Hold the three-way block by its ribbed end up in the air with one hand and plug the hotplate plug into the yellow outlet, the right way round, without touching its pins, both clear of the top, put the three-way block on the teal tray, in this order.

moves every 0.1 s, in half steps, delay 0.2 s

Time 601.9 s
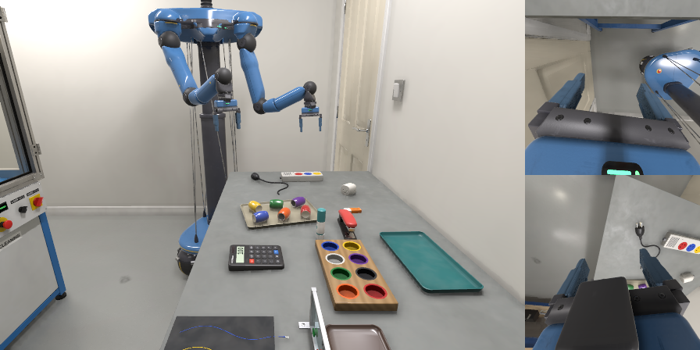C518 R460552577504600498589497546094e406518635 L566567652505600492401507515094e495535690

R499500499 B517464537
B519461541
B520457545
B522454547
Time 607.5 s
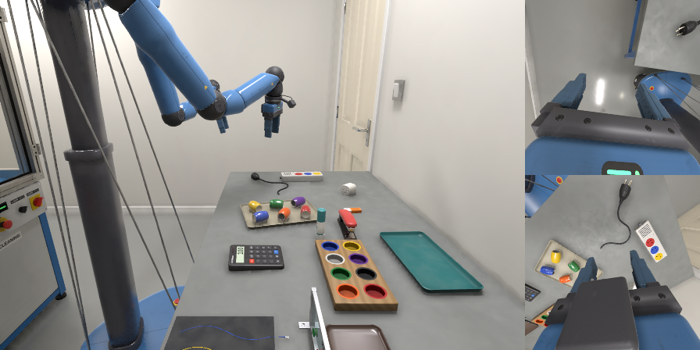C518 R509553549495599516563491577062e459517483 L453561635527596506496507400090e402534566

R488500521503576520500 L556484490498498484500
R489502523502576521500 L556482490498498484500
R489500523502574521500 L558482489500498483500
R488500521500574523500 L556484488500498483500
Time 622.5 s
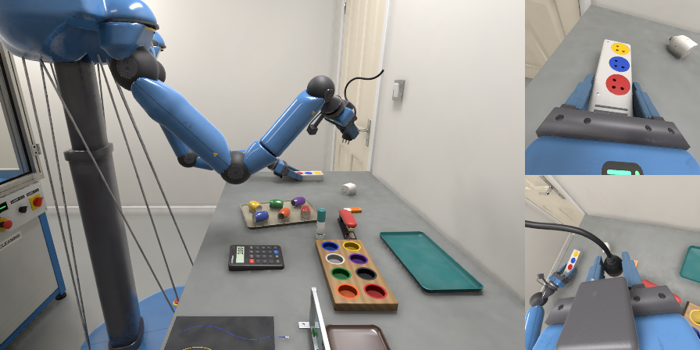C518 R573542487555561558557523421034e481559447 L546607581589546504505500400066e418578553

R487530574494474494500 L514426480494514500500
R487534579496474493500 L520434464493522502500
R489536581496474493500 L522442451492530503500
R487536579494472494500 L519452440492534503500
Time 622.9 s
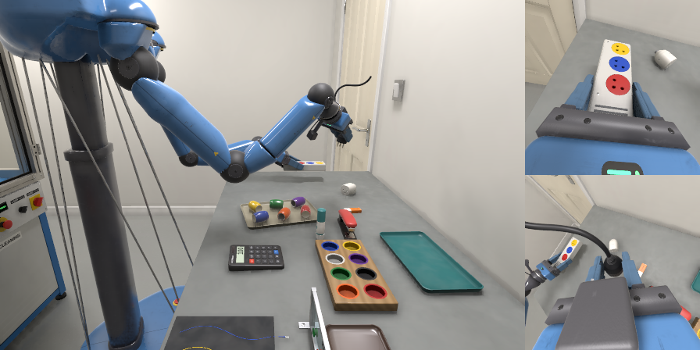C518 R571549502546561564572517432034e479559452 L549592576588547493494496400066e422576555

R487534577494474494500 L514462430494536503500
R489534564496478493500 L507470423497536503500
R490534548497482494500 L501474418497536503500
R491532530497488497500 L494480414497536503500
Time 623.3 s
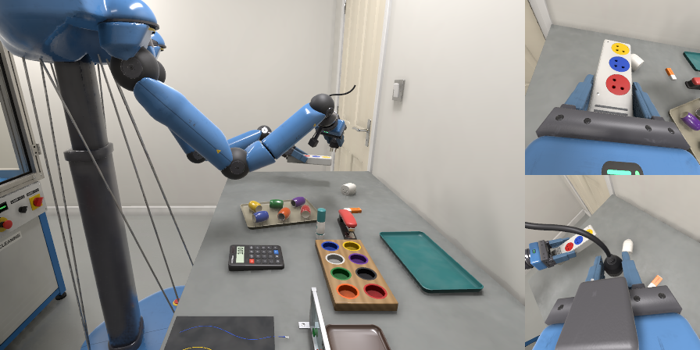C518 R569556518537562569583512445034e479558458 L552584564583548471472492404066e430573557

R493530516499494499500 L490486413499536504500
R494526506 L487492421500532503500
R496520501 L487496432500528503500
R496512499 L491498455500518503500
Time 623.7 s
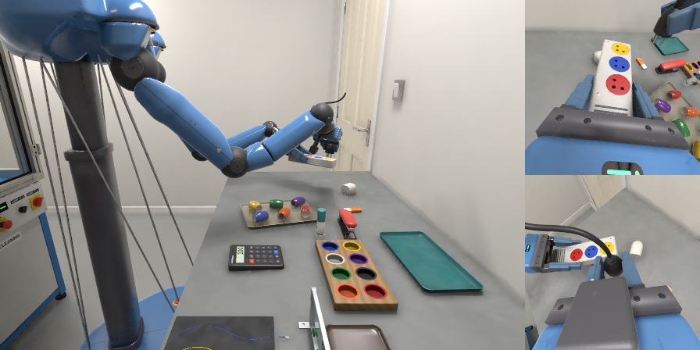C518 R567564524532562571587509452034e478559459 L550580543569550448445490417066e434570555

R497506500 L494498475501510501500
L496498490500504500500
L499498499
hold
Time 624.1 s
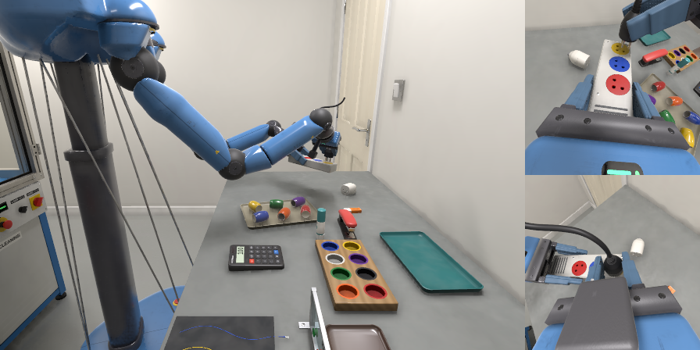C518 R567566524532562571587509452034e477560459 L549580536563552442438489422066e436570554

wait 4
R499498499
hold
R499498499
hold
hold
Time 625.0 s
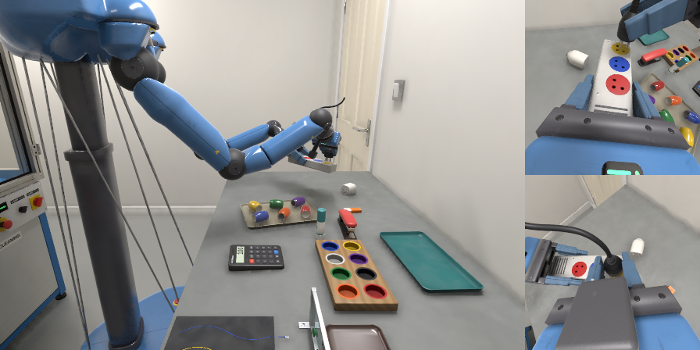C518 R567566523532562571587509452034e477560459 L549580536563551442438489422066e436570554

R500500503500500497500
R503502506501500496500
R501506504
R499508501
R499508499
R499508499
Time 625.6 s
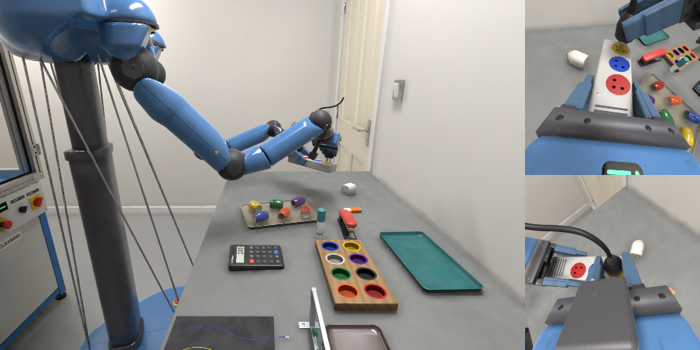C518 R567567524534562571587508452034e476561459 L549580536563551442438489422066e436570554

R497510497
R497512497501500501500 L499496499499500499500
R499514499503496503500 L500492500497500497500
R499514499503492506500 L500490500497500494500
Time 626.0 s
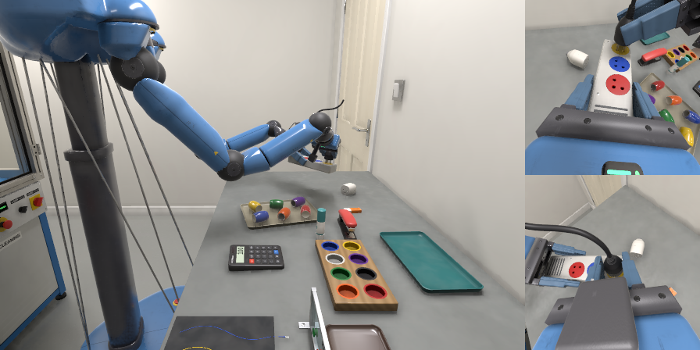C518 R567570524533561572587508452034e475561459 L549580536563552442438489422066e436570554

R497514497500504503500 L500488500496500493500
R497512497499514501500
R496510499499502501500
R497508500499488501500
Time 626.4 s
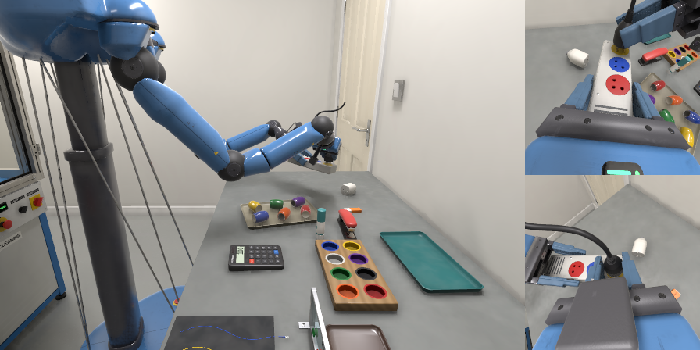C518 R567571524534560572586511450034e474562458 L549580536563552442438489422066e436570554

R499510499499498501500
R500510497497512500500
R497508497499508499500
R496506499500498497500
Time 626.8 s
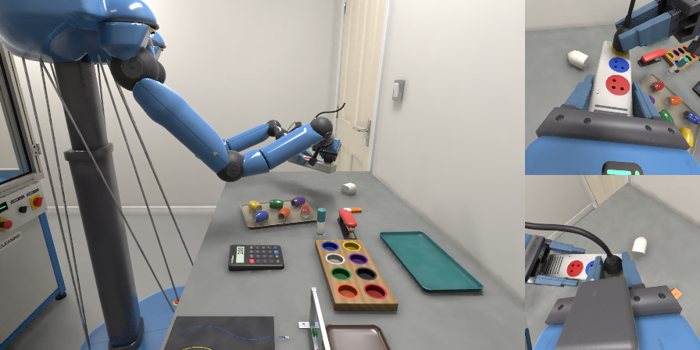C518 R567572524534560572586511450034e474562458 L549580536563552442438489423066e436570554

R499510499499496504500 L500492500
R501512499497498511500
R499510499499500504500
R496508499498500493500
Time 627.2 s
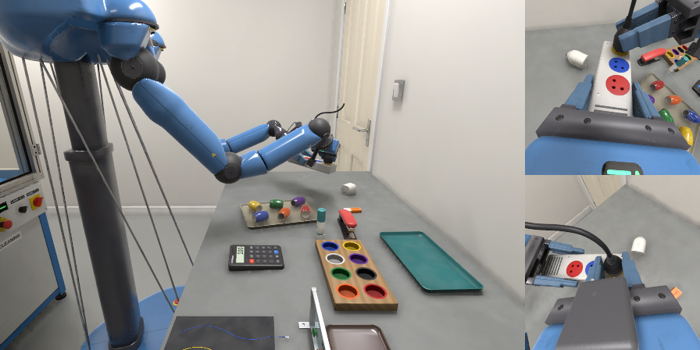C518 R567572524532560573587513452034e475561458 L549580536563552442438489422066e436569554

R496508499497500500500
R499508499497500511500
R497508500499500504500
R496508499500500492500
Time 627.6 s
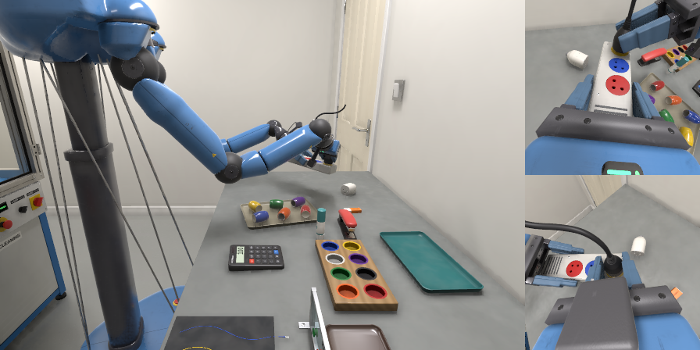C518 R567572524532560573586513451034e476561458 L549580536563552442438489423066e436569554

R496508499499500499500
R500508500497500511500
R499508499499500504500
R496508499498500493500
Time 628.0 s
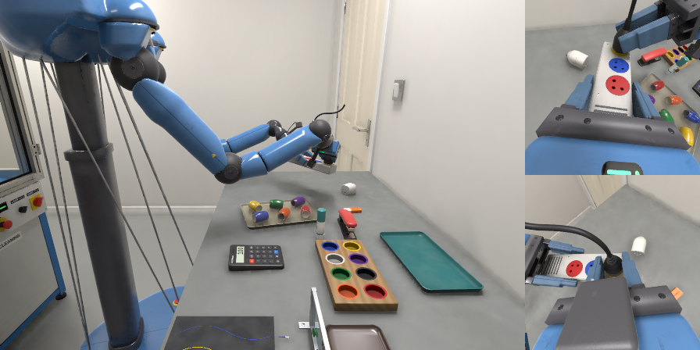C518 R567573524532560574586513451034e475561458 L549580536563552442438489422066e436569554

R496508499497500500500
R500508500496500510500
R499508499497500503500
R496508499500500492500
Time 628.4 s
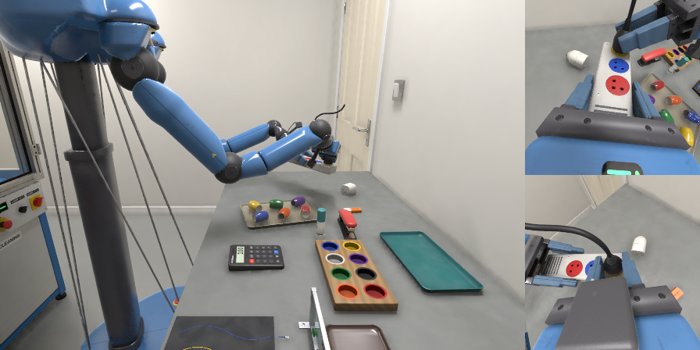C518 R567573524531560573586514452034e476561458 L549580536563552442438489422066e436569554

R496510499500500500500
R499508499497500511500
R499508499497500503500
R496508499498500493500
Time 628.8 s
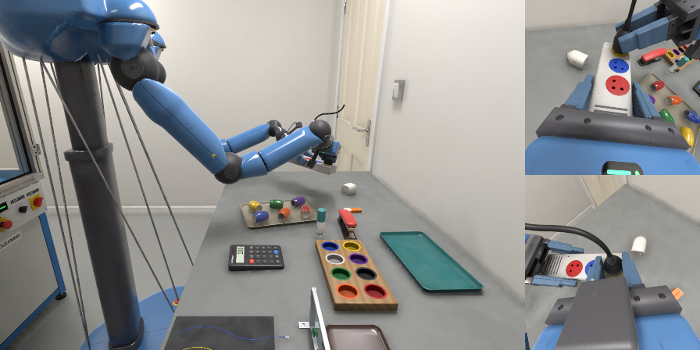C518 R567573524532559574586514452034e475562458 L549580536563552442438489422066e436569554

R496508499497500500500
R500508500496500510500
R497508500499500504500
R496508499500500492500
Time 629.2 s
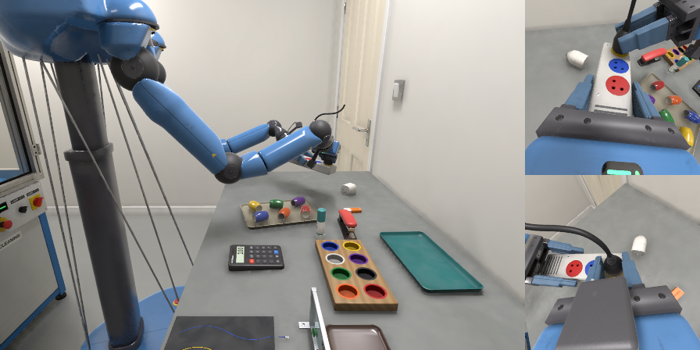C518 R567573524532560574586514451034e475561458 L549580536563552442438489422066e436569554

R496508499499500499500
R499508499497500511500
R499508499499500504500
R496508499498500493500
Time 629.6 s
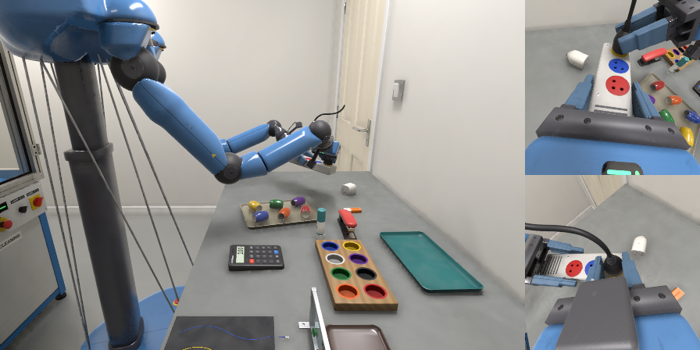C518 R567573524532560574586514451034e475562458 L549580536563552442438489422066e436569554

R496508499499500496500
R497508500497500503500
R499508499497500506500
hold
